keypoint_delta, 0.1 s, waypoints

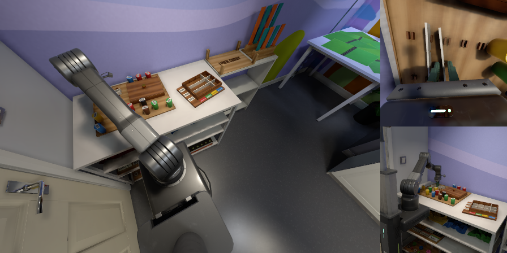R -589 683 663, 1 100 0, 62 0 -78, 20. Base. Camera 720, 0 86 51, 100 0 0

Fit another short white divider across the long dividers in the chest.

R500506500499499500499499500 B500500500
